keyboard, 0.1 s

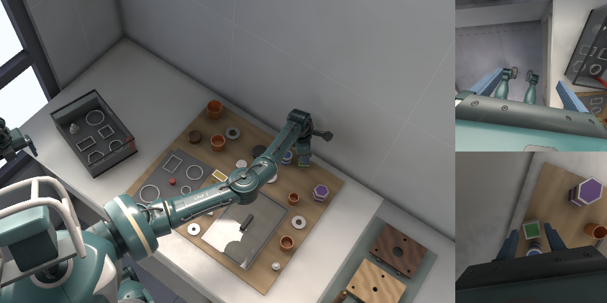R 311 1507 881, 26 97 -1, -5 0 -100, 53. L -600 1358 751, 0 100 0, 81 0 58, 110. Base. Camera 2386, 2 86 51, 100 -3 0

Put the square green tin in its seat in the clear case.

R> a1 f3
